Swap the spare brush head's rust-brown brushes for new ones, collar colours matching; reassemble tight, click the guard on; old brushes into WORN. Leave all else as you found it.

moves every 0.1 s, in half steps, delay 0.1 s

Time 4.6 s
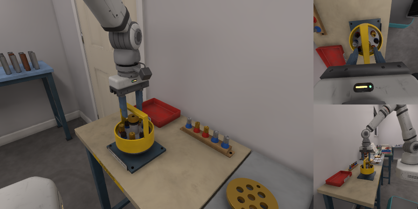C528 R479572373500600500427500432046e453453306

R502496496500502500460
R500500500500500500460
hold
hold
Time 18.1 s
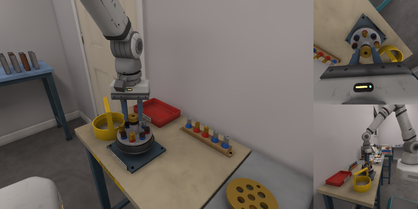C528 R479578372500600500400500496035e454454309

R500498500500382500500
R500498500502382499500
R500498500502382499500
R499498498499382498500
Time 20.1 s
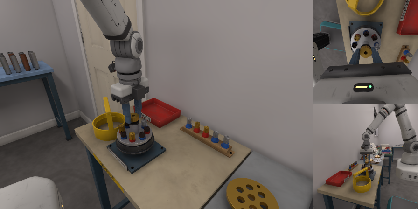C528 R479577372500600500557500582035e454454309

R502496499502382499500
R502496499500382500500
R502496499502382499500
R502494499502384499500
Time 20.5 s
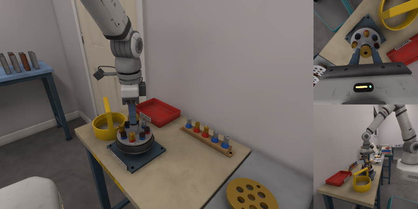C528 R479577372500600500478500598035e454454309

R502494499502390499500
R502494499500428500500
R502494499500470500500
hold
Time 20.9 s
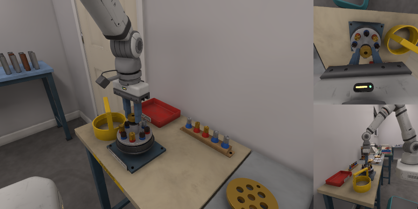C528 R479577372500600500420500560035e454454309

hold
R500500500500500500500
hold
hold
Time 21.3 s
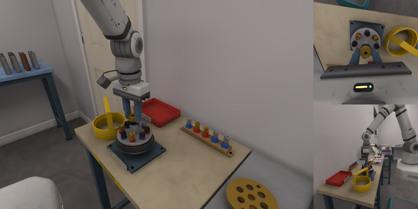C528 R479577372500600500418500558035e454454309

hold
R500498500500510500510
R502496499502524499509
R502496499502560499500
R499498498500594500500
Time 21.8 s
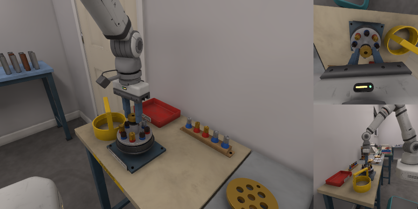C528 R479577372500600500423500564043e454454309

R498500501498614501500
R500500500500616500500
R500500500500616500500
R500500500500616500500
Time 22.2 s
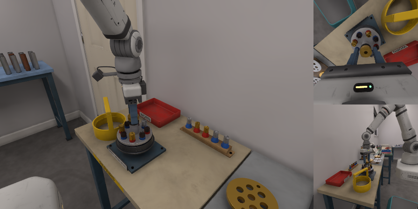C528 R479577372500600500483500599044e454454309

R500500500501618502500
R500500500501618502500
R499500498500618500500
R500500500500616500500
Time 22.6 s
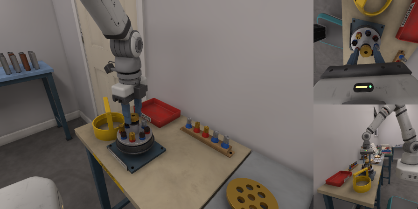C528 R479577372500600500561500580044e454454308

R500500500500616500500
R500500500501618502500
R500500500500618500500
R500500500500618500500
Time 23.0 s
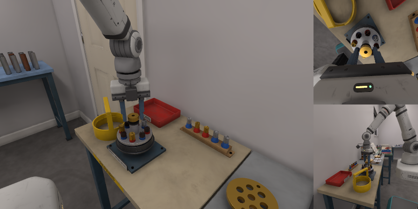C528 R479577372500600500599500510044e454454309

R500500500500616500500
R500500500501616502500
R500500500501618502500
R500500500501618502500
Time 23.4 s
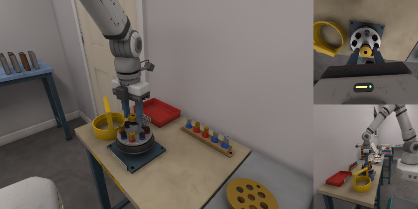C528 R479577372500600500576500435044e454454309

R500500500500618500500
R500500500500616500500
R500500500500616500500
R500500500501616502500
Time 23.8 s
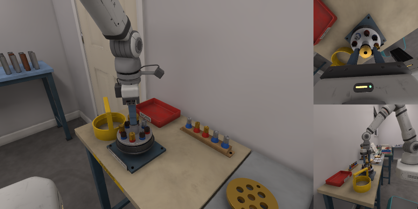C528 R479577372500600500504500400044e454454309

R500500500501618502500
R500500500500618500500
R500500500500618500500
R500500500500616500500
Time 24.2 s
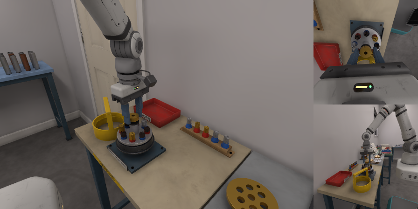C528 R479577372500600500430500429044e454454309

R500500500500616500500
R500500500500608500487
R500500500500564500500
R499498498500508500500
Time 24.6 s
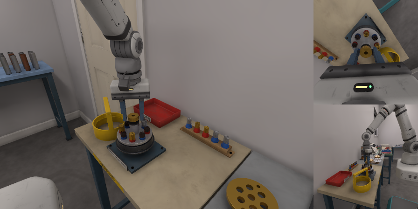C528 R479577372500600500400500500041e454454309

R500498500500446500500
R500498500500406500500
R500498500500386500495
R500498500500384500500
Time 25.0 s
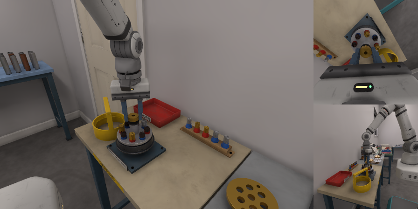C528 R479577372500600500403500477035e454454309

R499498498500384500500
R499498498500382500500
R499496498500382500500
R499496498500382500500
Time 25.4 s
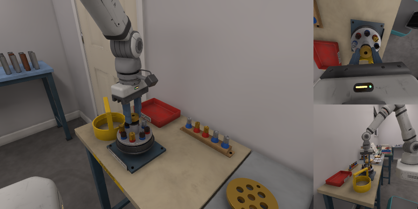C528 R479577372500600500450500413035e454454309

R499496498500384500500
R499496498500384500500
R499496498500382500500
R500496497502382499500
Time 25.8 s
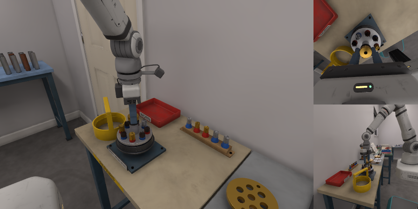C528 R479577372500600500529500404035e454454309

R500496497502382499500
R500496497499382498500
R500496497499382498500
R500496497499384498500
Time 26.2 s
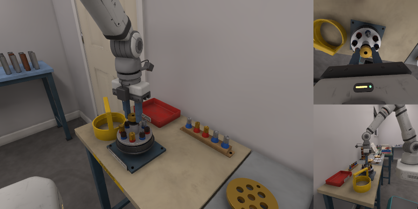C528 R479577372500600500590500456035e454454309

R500498497499384498500
R500496497499382498500
R500496497500382497500
R500496497500382497500
